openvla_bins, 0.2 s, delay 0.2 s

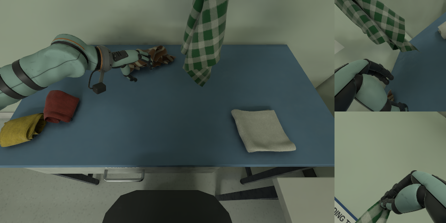R 95 -358 141, -24 -53 81, -10 -82 -56, 0, tips 14 36 104, 18 42 105, 4 32 102. L -81 -124 489, 32 29 90, -76 64 6, 50, tips 13 -8 104, 18 -71 105, 3 -71 105. Base. Head 0 48. Camera 1297, 0 -52 -86

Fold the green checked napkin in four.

128 128 128 128 128 128 0 128 128 128 128 128 128 128 128 128 133 115 122 135 145 133 159 128 128 128 128 128 128 128 128 128 128 128 128 128 128
